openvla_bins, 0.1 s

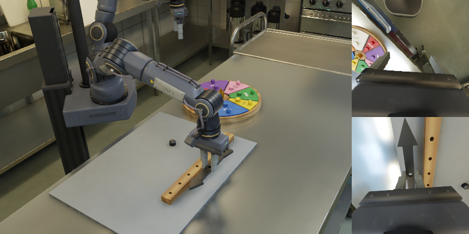R 105 153 1173, 6 85 52, -81 -26 52, 22. L 11 -402 1783, 6 85 52, -17 -51 84, 110. Base. Camera 1666, -6 -85 -52

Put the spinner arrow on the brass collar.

130 114 137 128 128 128 1 128 128 128 128 128 128 255 128 128 128
